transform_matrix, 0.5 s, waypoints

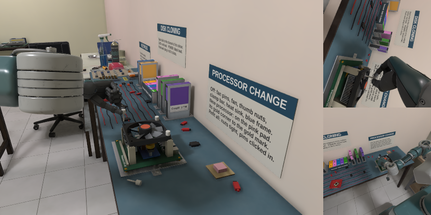R 504 -81 136, 62 -58 -53, 68 73 0, 1, tips 15 35 124, 17 56 125, 6 45 63, -10 43 56, -22 42 51. Base. Camera 371 -772 429, 34 86 -38, 93 -37 -1
matrix: -0.387 0.680 0.623 0.504 0.361 0.733 -0.576 -0.081 -0.848 0.002 -0.530 0.136; gripper: 0.001; thumb: 0.015 0.035 0.124; index: 0.017 0.056 0.125; middle: 0.006 0.045 0.063; ring: -0.010 0.043 0.056; little: -0.022 0.042 0.051
base: 0.000 0.000 0.000

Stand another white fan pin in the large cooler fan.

matrix: -0.369 0.683 0.630 0.503 0.370 0.730 -0.575 -0.082 -0.853 0.021 -0.522 0.131; gripper: 0.000; thumb: 0.017 0.047 0.121; index: 0.018 0.044 0.121; little: -0.021 0.041 0.051
